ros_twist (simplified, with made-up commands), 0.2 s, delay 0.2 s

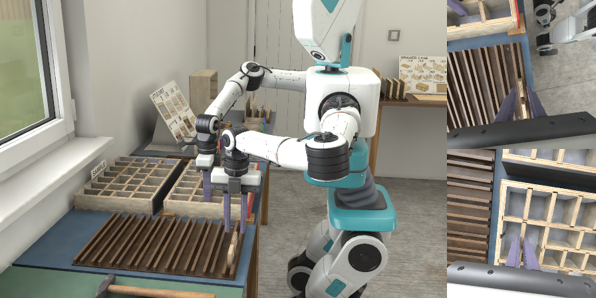R 445 110 38, -1 0 -100, 2 -100 0, 9. L 317 346 69, 0 0 -100, -100 -3 0, 30. Base. Camera 151 1437 666, 17 -93 -32, -98 -18 0

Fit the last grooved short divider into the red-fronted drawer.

right_twist: {linear: {x: -0.003, y: 0.002, z: 0.000}, angular: {x: 0.00, y: 0.00, z: 0.00}}
right_gripper: {position: 0.030}
left_twist: {linear: {x: 0.000, y: 0.000, z: 0.000}, angular: {x: 0.00, y: 0.00, z: 0.00}}
left_gripper: {position: 0.030}
cmd_vel: {linear: {x: 0.000, y: 0.000}, angular: {z: 0.00}}
